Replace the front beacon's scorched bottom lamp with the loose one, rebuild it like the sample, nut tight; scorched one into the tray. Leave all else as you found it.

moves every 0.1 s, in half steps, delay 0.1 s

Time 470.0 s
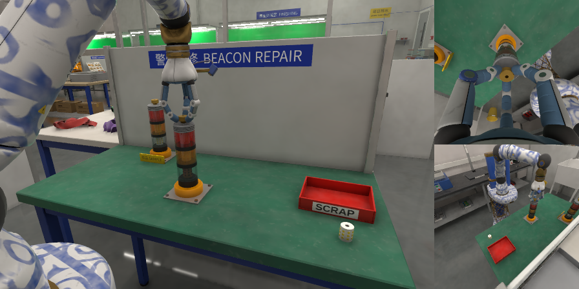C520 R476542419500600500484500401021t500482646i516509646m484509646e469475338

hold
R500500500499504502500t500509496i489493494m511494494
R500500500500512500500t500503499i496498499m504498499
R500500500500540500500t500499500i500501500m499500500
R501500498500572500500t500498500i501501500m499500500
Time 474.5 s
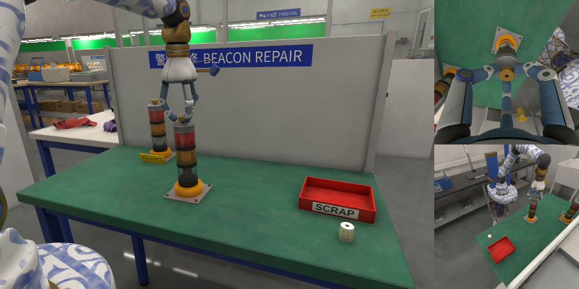C520 R476542419500600500446500416031t500476647i521512646m480512646e427472355

hold
Rt500505500i497498500m504498500
Rt500501500i496498500m504498500
Rm499500500
Rt500503499i499499500m502498499
Rt500508497i493496497m509495496
Rt500511495i489494494m513492493
R500500500500482500500
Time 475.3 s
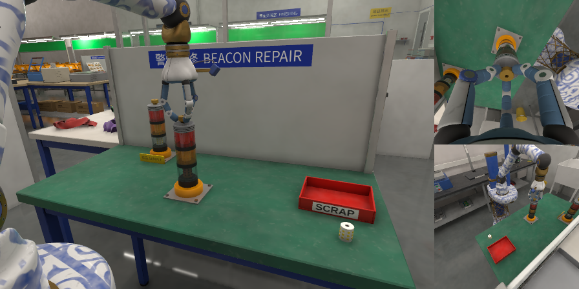C520 R476542419500600500447500415022t500481647i517510646m483510647e427472355

R501498498500446500500m511493494
R501498498500412500500t500509496
R501498498499396502500t500510496i490493495m513494494
R500498500499392502500t500511495i489492494m515493493
R500498500499390502500t500513495i488491493m517493492
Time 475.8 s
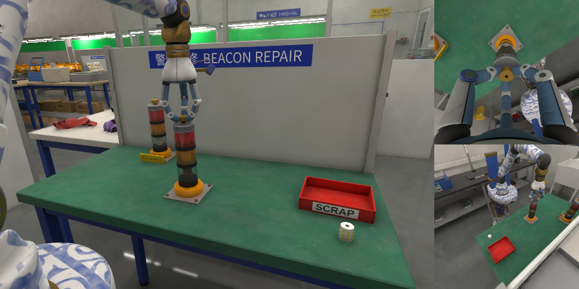C520 R476542419500600500508500400021t500482646i516510646m483509646e430471353

R501498498500390500500t500513494i487490492m517492491
R501500498500392500500
R501500498499392502500
R501498498499390502500
R501498498499390502500
